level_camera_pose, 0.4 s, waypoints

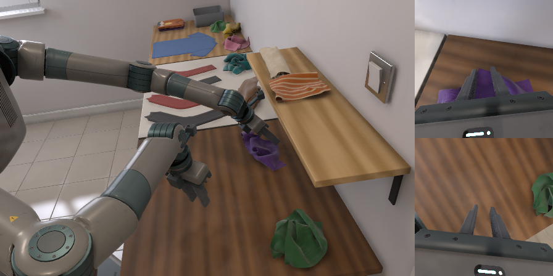R -96 656 670, 15 96 23, 82 1 -57, 32. L 162 734 1035, 56 79 26, 43 0 -90, 36. Base. Camera 1528, -6 56 82, 99 11 0
R476664417515596523582501443032 L540683509556579526543500410036 B500500500

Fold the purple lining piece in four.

L542688509555579527543500410036
